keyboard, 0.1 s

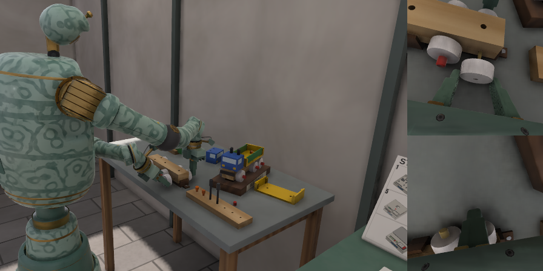R -22 627 1402, 0 100 0, 63 0 -77, 0. L -141 627 1304, 54 72 44, 63 0 -77, 49. Base. Camera 658, 1 31 95, 100 -4 0

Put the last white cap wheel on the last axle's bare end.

L> d1 w1 x10
